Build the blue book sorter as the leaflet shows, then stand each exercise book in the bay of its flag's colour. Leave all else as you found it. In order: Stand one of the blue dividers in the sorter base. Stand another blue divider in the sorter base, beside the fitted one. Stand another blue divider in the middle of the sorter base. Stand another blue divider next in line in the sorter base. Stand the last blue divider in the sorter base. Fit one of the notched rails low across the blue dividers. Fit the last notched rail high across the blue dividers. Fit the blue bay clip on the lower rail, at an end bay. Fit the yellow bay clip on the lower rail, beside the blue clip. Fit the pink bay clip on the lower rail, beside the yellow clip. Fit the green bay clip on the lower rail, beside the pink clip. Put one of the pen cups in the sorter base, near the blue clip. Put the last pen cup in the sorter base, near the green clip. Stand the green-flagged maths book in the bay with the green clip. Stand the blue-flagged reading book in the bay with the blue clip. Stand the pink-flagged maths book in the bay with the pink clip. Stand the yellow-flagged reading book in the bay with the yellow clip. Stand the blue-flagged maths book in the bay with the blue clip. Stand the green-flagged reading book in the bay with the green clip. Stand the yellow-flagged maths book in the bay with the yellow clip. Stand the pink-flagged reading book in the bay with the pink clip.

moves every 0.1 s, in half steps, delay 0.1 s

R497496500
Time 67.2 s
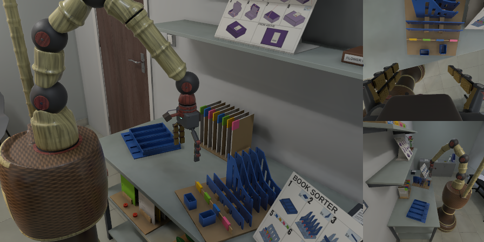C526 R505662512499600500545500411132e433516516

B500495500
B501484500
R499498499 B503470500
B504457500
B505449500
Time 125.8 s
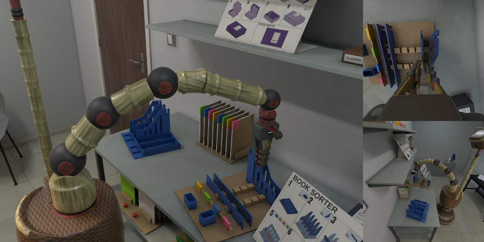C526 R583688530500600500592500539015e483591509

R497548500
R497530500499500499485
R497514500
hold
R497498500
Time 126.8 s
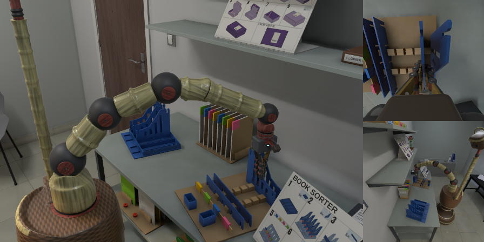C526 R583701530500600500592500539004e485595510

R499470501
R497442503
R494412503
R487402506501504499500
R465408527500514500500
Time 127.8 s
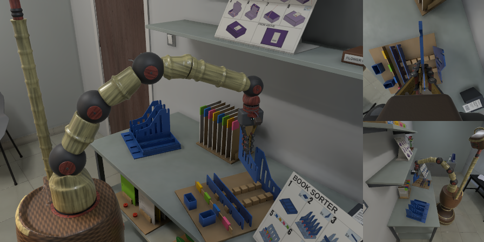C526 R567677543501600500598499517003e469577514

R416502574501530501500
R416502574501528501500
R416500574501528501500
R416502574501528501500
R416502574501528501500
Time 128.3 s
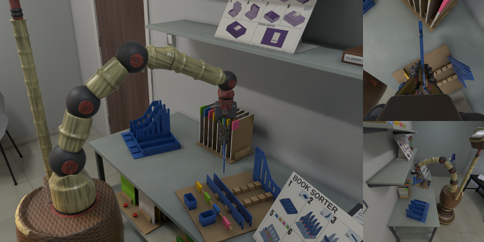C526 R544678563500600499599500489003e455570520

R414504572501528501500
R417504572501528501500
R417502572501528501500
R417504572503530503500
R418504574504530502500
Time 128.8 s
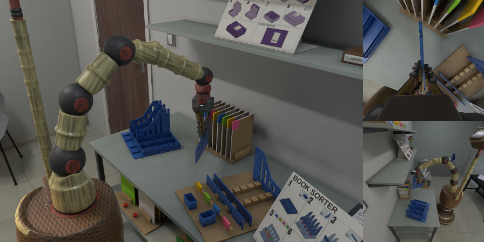C526 R522680584500600499593499464003e444566527

R418506574503530500500
R418508574501530501500
R418508574501532501500
R420508575501532501500
R420510575501532501500
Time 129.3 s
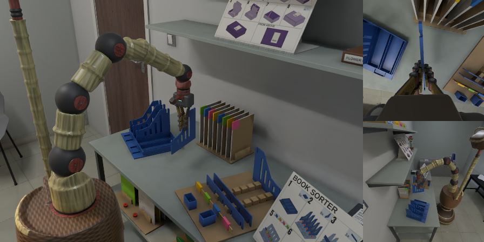C526 R500682604500600499579499439003e435566534

R420512575501532501500
R420512575501534501500
R421512574504534502500
R423512572504532502500
R427512566501530501500
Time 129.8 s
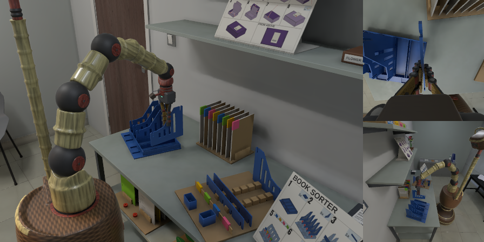C526 R478686625500600499556499417003e429569545

R445512552501524501500
R463516533501516501500
R484512515
R494508503503502500500
R499502499
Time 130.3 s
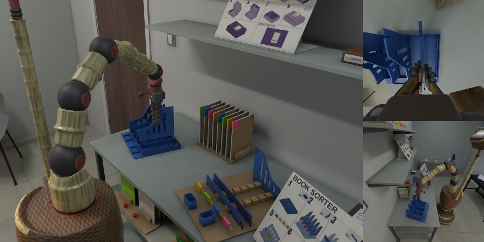C526 R465691638500600499540500408003e425573553

hold
R500496497500500500500
hold
hold
hold
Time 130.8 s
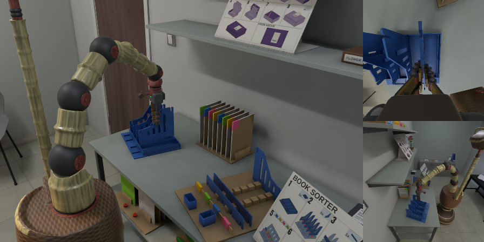C526 R465692638500600500540500408003e425573553

hold
hold
R500496494
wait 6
R501502499
R500512500497502500500
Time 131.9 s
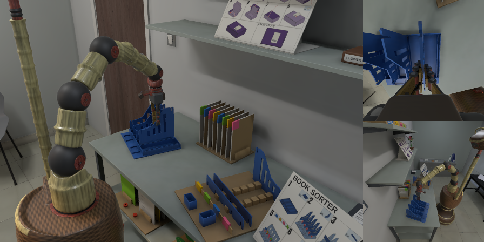C526 R466692638500600500540500408003e425573553

R500516500
R500516500
R499520496
R497524494
R497526494
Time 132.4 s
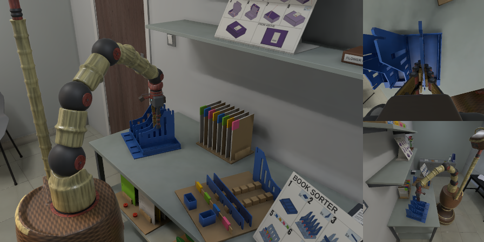C526 R466697638500600499539499408003e426575555

R499534496
R499528496
R499518496
hold
hold
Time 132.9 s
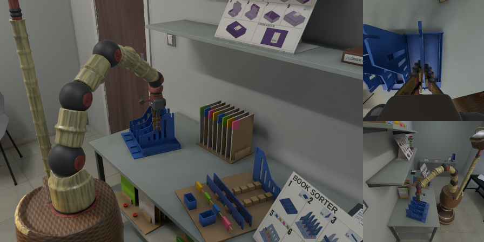C526 R466701638500600499539499408003e427577557

R499514496
R499520496
R499520496
R499518496
R499508496
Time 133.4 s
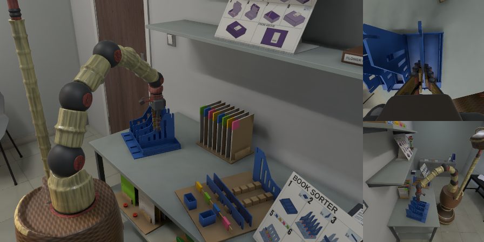C526 R466702638500600499539500408003e428578557

R497498494500500500510
R497494494500500500509
hold
hold
R499494496
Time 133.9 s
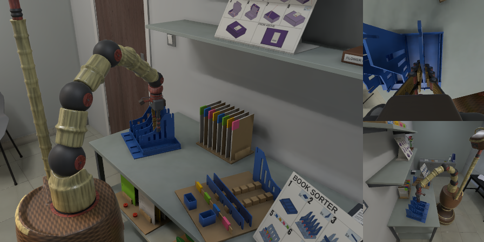C526 R466702638500600499539499408016e427577556

hold
hold
hold
R481482491
R463466480
R448448466500496500500
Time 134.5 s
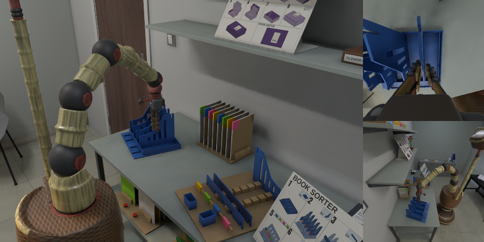C526 R463700637500600499539499408015e426576556

R453442451500492500500
R498450438500482500500
R548464427500472500500
R577474425499466501500
R582476423499464501500
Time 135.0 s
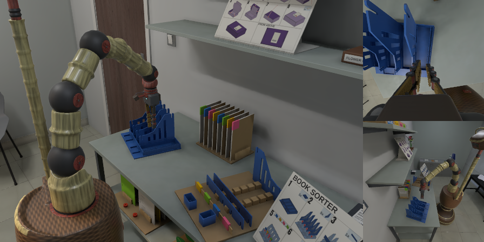C526 R463688622500600500553500416015e421566542

R580474425497464500500
R580474425499466499500
R584476429499468499500
R586478431499470499500
R587480432499470499500
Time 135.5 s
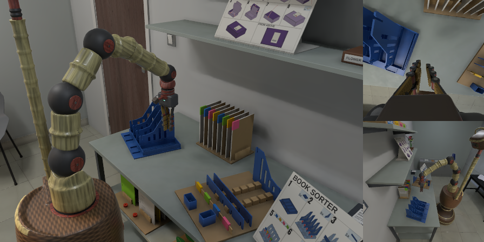C526 R485682603499600500577501436015e427562532

R588480434499472499500
R591482437497474497500
R591484437497474497500
R592486438500474497500
R592486438500476497500
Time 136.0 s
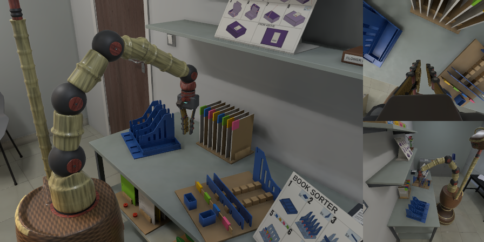C526 R512678585500600500592500460015e438563525

R592486438499476499500
R591486440499474499500
R591488440499474499500
R590490438500474497500
R590490438500474497500
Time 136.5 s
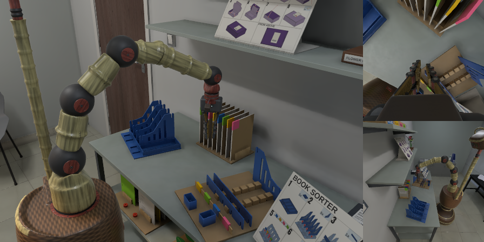C526 R537675569500600500599500483015e451568521

R590492438499474499500
R592492438499474499500
R592494438499474499500
R590494438500472497500
R590496438500472497500
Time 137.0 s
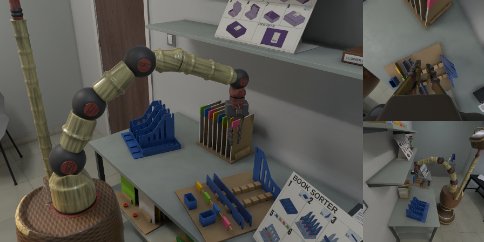C526 R562674553500600500600500508015e466576517

R590496438500472497500
R588498439499472499500
R585498442499474499500
R581498446500476497500
R562502458500480497500
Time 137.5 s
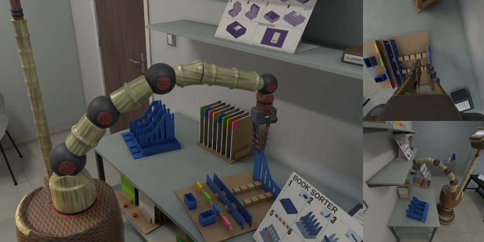C526 R586674537500600500594500533015e484592512

R538506471500486497500
R516508485
R503506497
R497502503499500499500
hold
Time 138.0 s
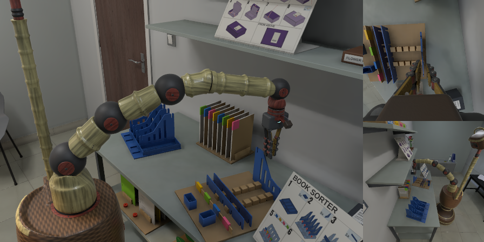C526 R592677533501600500592499539015e488597511

hold
hold
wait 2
R494498503
hold
R494496503
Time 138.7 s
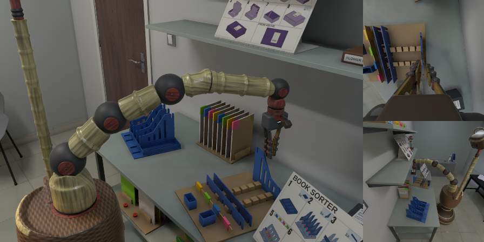C526 R592677534501600500592499539015e488597511

hold
hold
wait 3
R496516498
R493536498500500503500
R493556498
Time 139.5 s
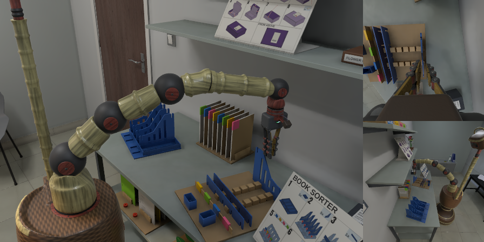C526 R591679534500600500592500539015e489598511

R497566500
R497568500
R497562500
R494548500
R497532500500498497485
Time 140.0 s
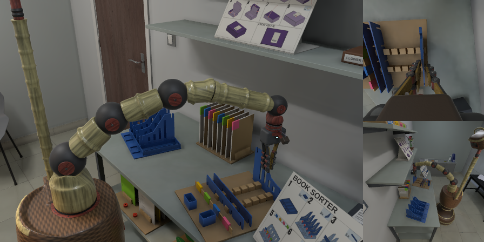C526 R591697534499600500592501539015e491603512

R497514500
R494504500500500500500
R497498500
hold
hold
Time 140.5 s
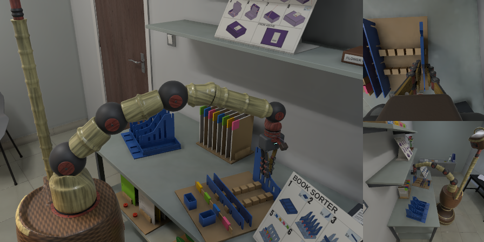C526 R591701534500600500592500539012e491604512

hold
hold
hold
R496472501
R496444501
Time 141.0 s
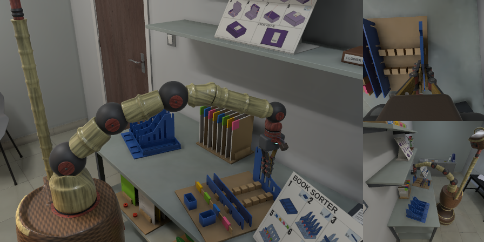C526 R591701534499600500592501539003e491604512

R490412504500502500500
R481402509500506500500
R458410528500516500500
R430434545500526500500
R414462556500532500500
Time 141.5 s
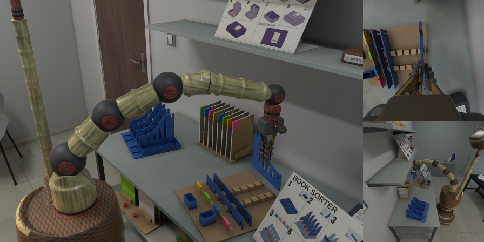C526 R587681536500600500594500534003e485594512

R406480563500536500500
R405496562500538503500
R405498562500536503500
R406500560501536501500
R403500560501538501500
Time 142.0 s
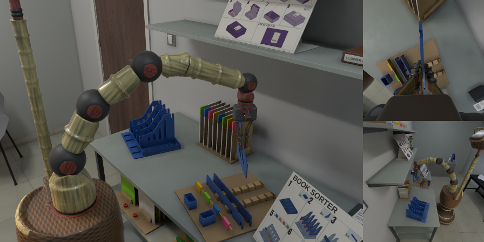C526 R563677552500600499600500502003e467577518

R402500559503538503500
R405500559503536503500
R406502560501536501500
R408504562501536501500
R408504562501536501500
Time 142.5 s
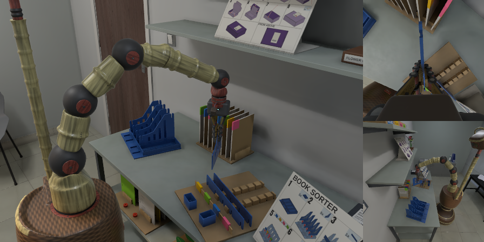C526 R537678569500600500595500468003e451568522

R409504563501534501500
R409508563501534501500
R410510565503534503500
R412510566503532503500
R413510568501532501500
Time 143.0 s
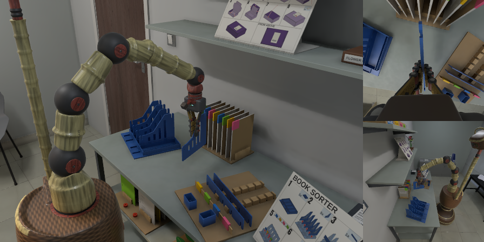C526 R513681587500600500579500439003e439564527

R414512569501530501500
R416512571501530501500
R417514569501530501500
R417514569501530501500
R419514568503528503500
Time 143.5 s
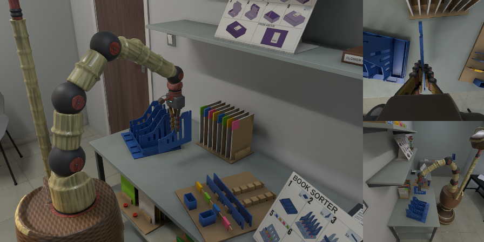C526 R490685606500600499559499419003e431565534

R424514566504526502500
R442516549503522500500
R463518531501514501500
R482516513501506501500
R494510503
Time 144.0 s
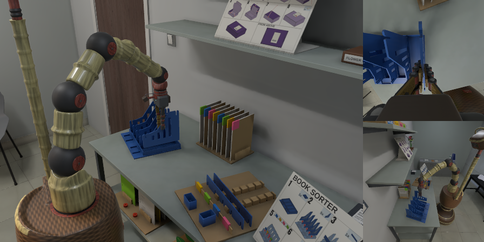C526 R473690621500600500540500409003e426567542

hold
R500498497
hold
hold
hold
hold
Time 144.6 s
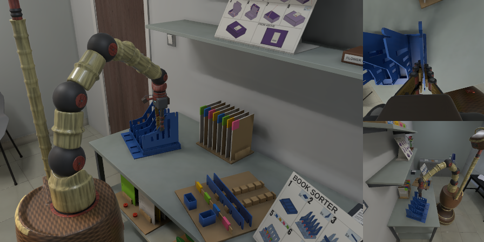C526 R472692622500600500540500408003e426568543

R502496493
hold
hold
hold
hold
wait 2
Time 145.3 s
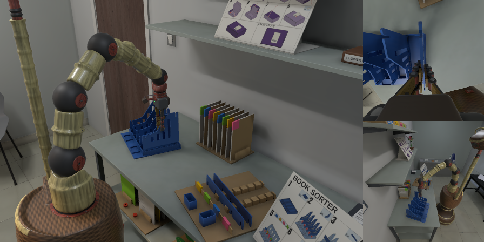C526 R472692622500600500540500408003e427568543

R501504499500502500500
R504512502
R503516500
R500516500
R497520497500500500500
R497524497
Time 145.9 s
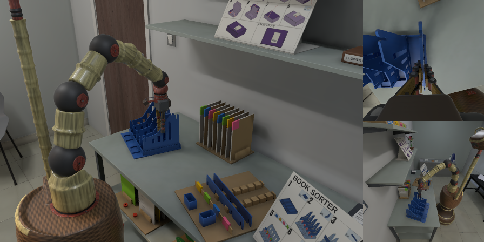C526 R473696622500600500539500408003e428570545

R497528497
R499536496
R499534496
R499532496
hold
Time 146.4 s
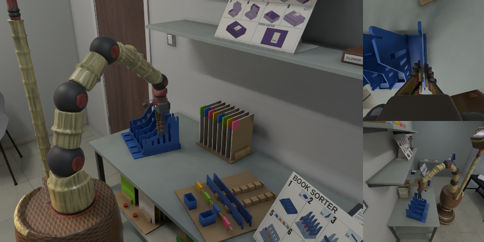C526 R473699622500600500539500408003e429572547

hold
R497526494
R497534494
R499532496
hold
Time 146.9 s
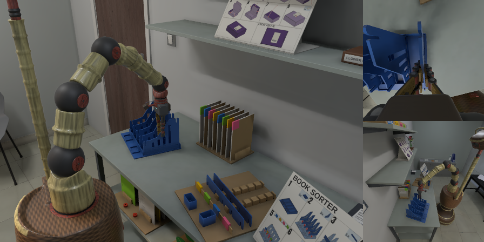C526 R473702622500600500539500408003e429573548

hold
R500512494
R499502493500500500510
R499500493500500500509
hold
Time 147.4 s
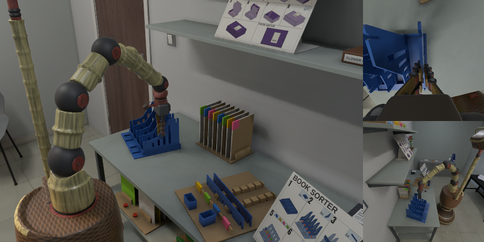C526 R473702623500600500539500408003e429572547

hold
R499498496
hold
R497494497
hold
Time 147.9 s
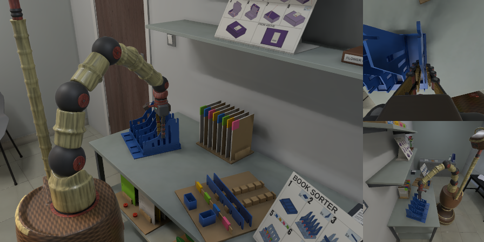C526 R473702622500600500539500408015e429572547

hold
hold
R481482491
R460466480
R448450461500496500500
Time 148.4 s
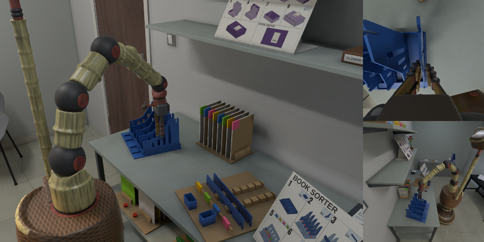C526 R469699620500600500539500408015e426569544

R452446441500490500500
R494462425500480500500
R541482411499470501500
R567494407499464501500
R573494407499464501500
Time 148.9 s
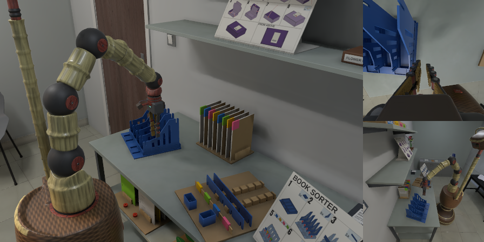C526 R469691603500600500555500416015e421562532

R569494406499464499500
R567496404499464499500
R567498404499464499500
R570500404499462499500
R571502406497462497500
